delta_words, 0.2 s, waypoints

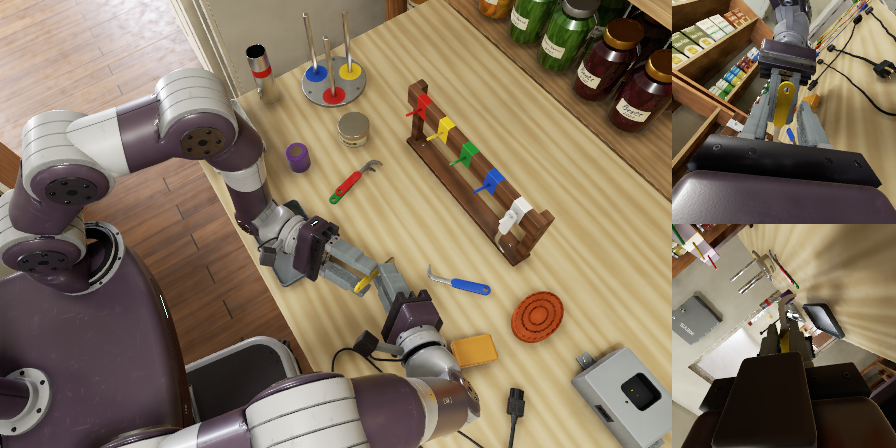R 12 705 246, -31 33 89, -27 87 -42, 17. L -23 695 243, 83 -1 -56, -27 86 -42, 40. Camera 831, -9 89 44, 100 10 0

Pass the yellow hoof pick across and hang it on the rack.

R right 0 tipaway 0 close 17 L right 1 near 1 tipaway 0
